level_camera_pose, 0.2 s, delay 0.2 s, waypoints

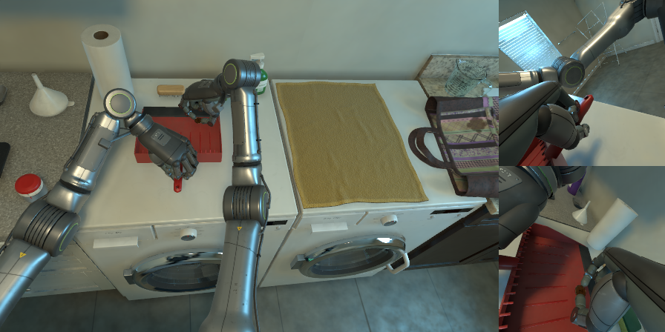R -64 767 675, -1 100 -2, -90 1 44, 9, tips 21 36 128, 22 72 129, 8 54 74, -12 51 67, -26 49 60. L -107 795 483, 22 97 -11, -87 25 44, 0, tips 19 -52 145, 23 -50 74, 5 -63 141, -15 -73 145, -33 -76 131. Camera 1773, 10 82 56, 99 -12 0
R484692419499600498410501544009t500500500i500500500m500500500r500500500l500500500 L473699371522597489413525544000t500500500i500500500m500500500r500500500l500500500

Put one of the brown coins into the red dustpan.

R480701420499600498410500544000t501503498i501496498m500499501l501499500 L474699371521597490413524543000t497495498i500500501m501507494
